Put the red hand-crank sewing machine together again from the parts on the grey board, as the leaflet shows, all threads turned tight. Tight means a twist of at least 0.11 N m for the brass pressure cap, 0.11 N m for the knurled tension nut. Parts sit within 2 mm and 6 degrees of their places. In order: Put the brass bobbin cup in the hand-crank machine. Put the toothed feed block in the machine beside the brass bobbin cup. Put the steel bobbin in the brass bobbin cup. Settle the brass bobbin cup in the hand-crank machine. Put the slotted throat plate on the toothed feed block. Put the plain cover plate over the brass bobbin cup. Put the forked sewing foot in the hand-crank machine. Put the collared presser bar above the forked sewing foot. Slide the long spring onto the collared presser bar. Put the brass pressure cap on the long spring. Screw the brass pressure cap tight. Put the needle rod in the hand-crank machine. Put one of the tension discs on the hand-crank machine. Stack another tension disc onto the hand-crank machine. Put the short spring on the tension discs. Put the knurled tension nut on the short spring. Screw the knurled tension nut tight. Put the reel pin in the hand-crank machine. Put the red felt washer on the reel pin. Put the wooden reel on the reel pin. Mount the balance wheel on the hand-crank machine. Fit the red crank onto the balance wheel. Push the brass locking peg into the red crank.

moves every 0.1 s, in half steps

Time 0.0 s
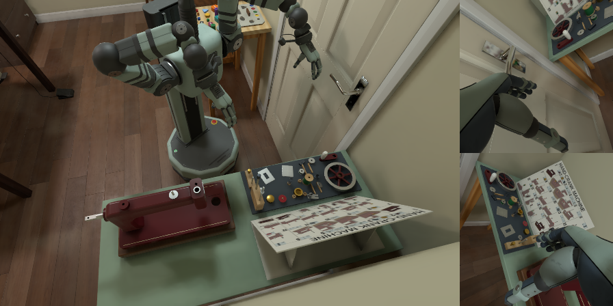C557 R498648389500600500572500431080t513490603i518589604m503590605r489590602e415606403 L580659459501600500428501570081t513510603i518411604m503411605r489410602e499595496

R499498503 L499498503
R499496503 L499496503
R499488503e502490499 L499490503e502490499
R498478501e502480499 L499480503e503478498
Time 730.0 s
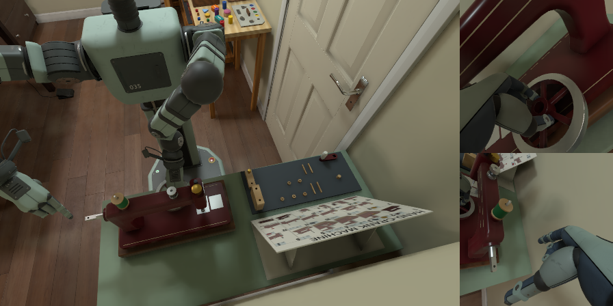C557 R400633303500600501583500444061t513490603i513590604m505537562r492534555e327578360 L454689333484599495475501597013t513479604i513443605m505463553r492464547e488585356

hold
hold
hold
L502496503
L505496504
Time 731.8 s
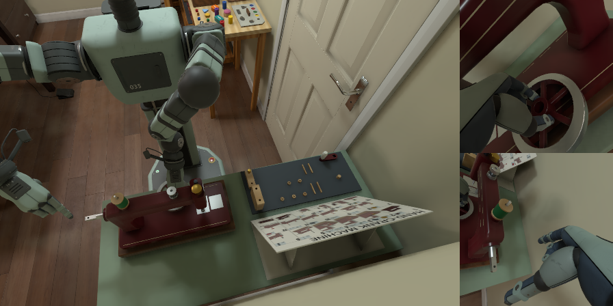C557 R400633303500600501583500444061t513490603i513590604m505537562r492534555e327578360 L454692333485599494475502597013t513478604i513443605m505463553r492464547e486588355

hold
L502494503
hold
hold
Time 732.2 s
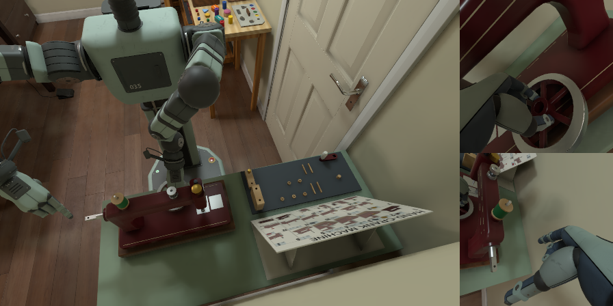C557 R400633303500600501583500444061t513490603i513590604m505537562r492534555e327578360 L454692333485599494475502597013t513479604i513443605m505463553r492464547e486588355

hold
hold
hold
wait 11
Rt500502501i500493502 L499500503t502479493i503522492
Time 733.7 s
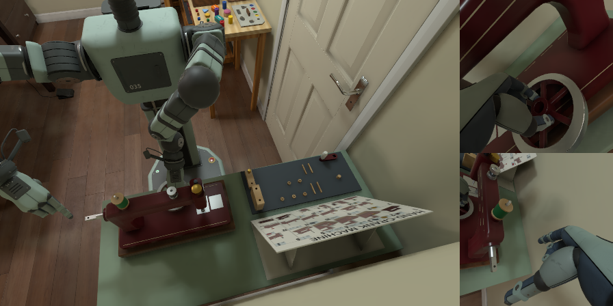C557 R400633303500600501583500444060t513490603i513589604m505537562r492534555e327578360 L454692333485599494475502597013t513479604i513443605m505463553r492464547e486588355

Rt500505501i500489502 Lt501495499i501505499
Rt500508501i500487501 Lt501500500i501500500
Rt500511501i500488500 Lt500501500i500499500
Rt500510501i500489500
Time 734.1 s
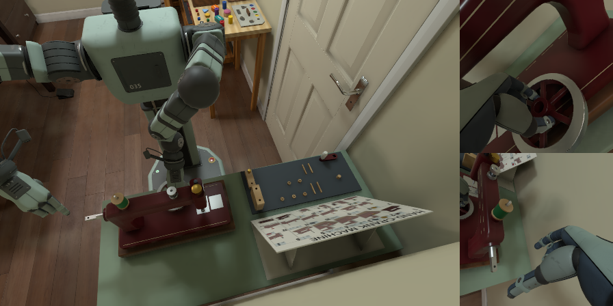C557 R400633303500600501583500444043t513499606i513574605m505537562r492534555e327578360 L454692333485599494475502597017t512481604i512441606m505463553r492464547e486588355

Ri500496500 Lt500501500i500499500
Rt500505498i500496500 Lt501503500i501497500
Rt500507499 Lt501507500i501493500m500501504r500501503
Rt500498500i500497500 Li501493500m500501506r500502505
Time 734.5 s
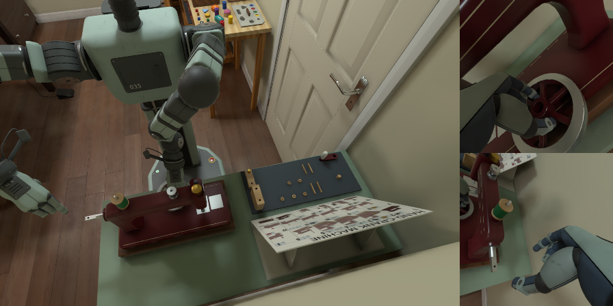C557 R400633303500600501583500444033t513507605i513569605m505537562r492534555e327578360 L454692333485599494475502597023t513485604i513436606m505463554r492465548e486588355

Rt499499500i500499500 Lt500503500m500501507r500502507
Rt500501500 Li499500500m500500505
Rt500503500 Lm500500504r500500504
Rt500503500 Li500502500
Rt499500500i500499500
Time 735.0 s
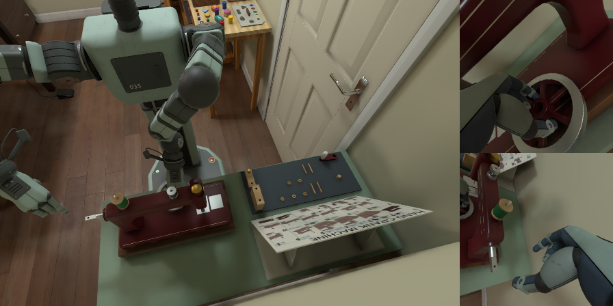C557 R400633303500600501583500444031t513508605i513567605m505537562r492534555e328578360 L454692333485599494475502597025t513487604i513435606m505464562r492466555e486588355

Rt500503500i500495500m500500498r500500499
Rt500501500i499500500m500499500r501500500 Li500501500
Ri500499500m500500501r500500501
Rt500502500i500503500m500500501r500500501
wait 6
L501494502
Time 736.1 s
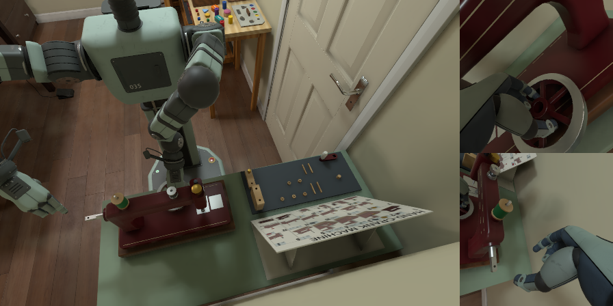C557 R400633303500600501583500444029t513511605i513568605m505537562r492534556e328578360 L454692333485599494475502597024t513487604i513435606m505464562r492466555e486588355

L501482502
L502472503
L502462503
L501454504
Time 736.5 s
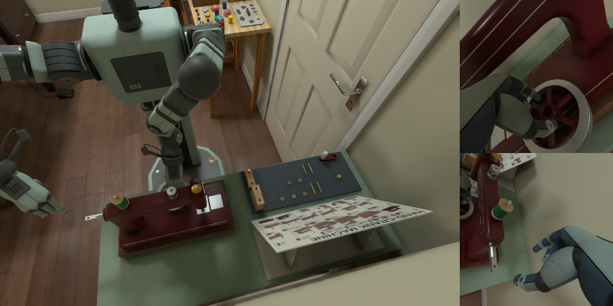C557 R400633303500600501583500444029t513511605i513568605m505537562r492534556e328578360 L454685333485599494475502597024t513487604i513435606m505464562r492466555e487583357

L499444503
L501434502
L502422503
R508498504 L504410502
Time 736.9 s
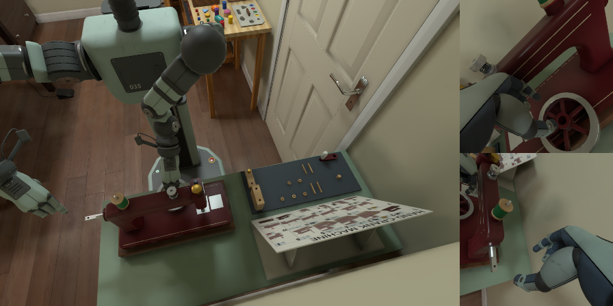C557 R400633303500600501583500444029t513511605i513568605m505537562r492534556e328578360 L454669333485599494475502597024t513487604i513435606m505464562r492466555e490570363

R528496506 L504400502e536432550
R549492508 L504396502e540434557
R567486513 L505396504e539440563
R579482517 L507396503e539448565
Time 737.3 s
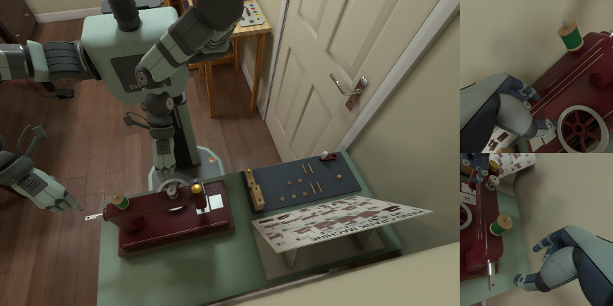C557 R412631305500600501583501444029t513511605i513568605m505537562r492534556e333573356 L454646334485599494475502597024t513487604i513435606m505464562r492466555e498555376

R588478523 L507394503499500498500e537454567
R590476531499502498500 L507396503
R593480539501506497500 L507394503
R588490545502510496500 L509396503502500499500
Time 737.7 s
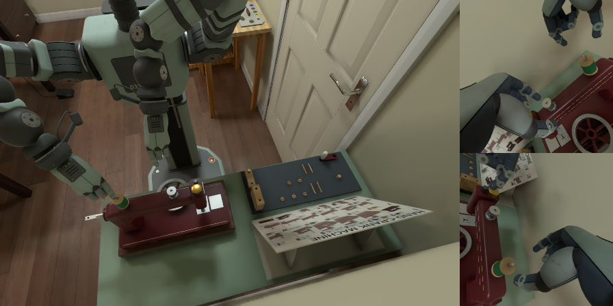C557 R432627312501600502581500441029t513511605i513568605m505537562r492534556e346565352 L456623334485599493475503597024t513487604i513435606m505464562r492466555e506545391

R583504553504516492500 L511394502502498499500
R576518560505520489500 L514394503501498497500e512482547
R563534566505524489500 L516396502501498497500e513492530
R553548565508526490500 L520400501501496497500e508494523
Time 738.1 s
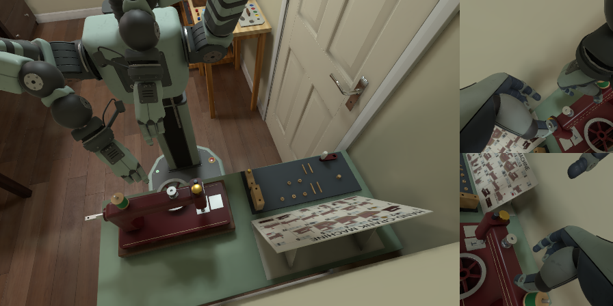C557 R448633326508600505570498429029t513511605i513568605m505537562r492534556e360559348 L459599334487599494473502596024t513487604i513435606m505464562r492466555e509541402

R545562564508528487500 L527402504501496497500e503490529
R534570562508528487500 L534412504501498497500
R526576557508528487500e589514475 L539432505502498499500
R520584549508530487500e598526473 L543452507502498499500
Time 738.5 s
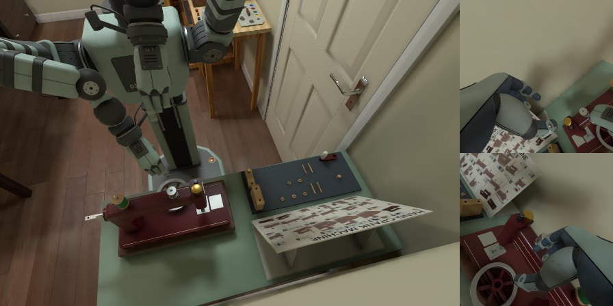C557 R455649338519598509553498415029t513511605i513568605m505537562r492534556e378559343 L467582335488599495471501596024t513487604i513435606m505464562r492466555e510539409

R513590537507528488500e602540476 L549478506501498497500
R506590523507526488500e592552475 L554504505501498497500
R497590507506524491500e568566469 L559530506501498497500
R489582491504520492500e533570466 L562550507501496497500
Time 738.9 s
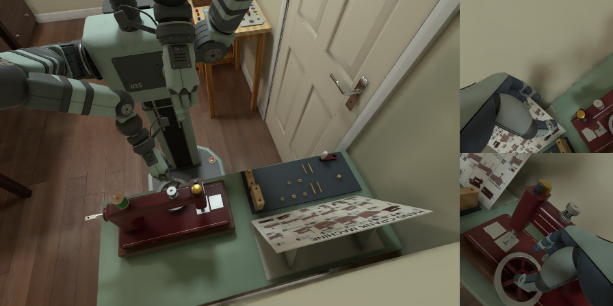C557 R457669342528596510536499407029t513511605i513568605m505537562r492534556e398571338 L480585336490599495470501595024t513487604i513435606m505464562r492466555e517542412

R483568475504516492500e495564467 L560568508501496497500
R481552467504512495500e470554469 L559578509501496497500
R482536469502508496500 L557584510502496496500
R484522477501506497500 L554584509
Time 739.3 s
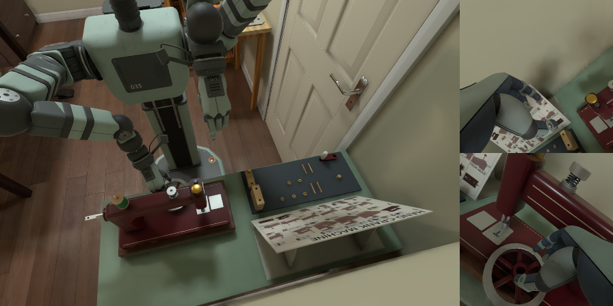C557 R453680335532594510528500404029t513511605i513568605m505537562r492534556e394583331 L494603337492600496467501594024t513487604i513435606m505464562r492466555e530549413

R491510489 L553586511501496497500
L555586514501496497500
L557584513501496497500
L559584513502496496500
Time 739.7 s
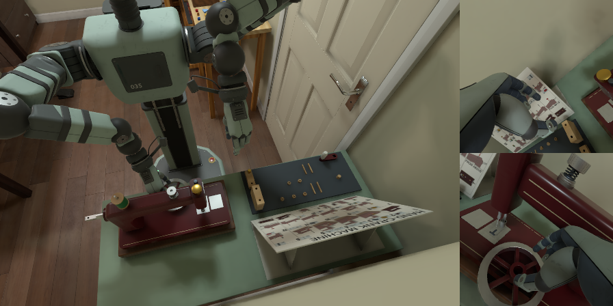C557 R453680334532594509527500404029t513511605i513568605m505537562r492534556e392584331 L507622340494600497464501593024t513487604i513435606m505464562r492466555e540559413

L560580515
L564576517501496497500e550570514
L572568522501496497500
L578558527502496496500
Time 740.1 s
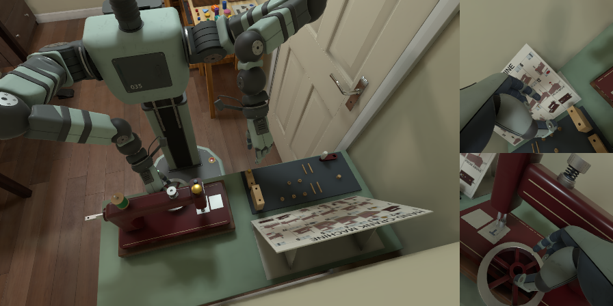C557 R453680334532594509527500404029t513511605i513568605m505537562r492534556e392584331 L522639343496600498462500593024t513487604i513435606m505464562r492466555e551574418

L584548533
L588538535501496497500
L589530539501496497500
L589526544501498494500
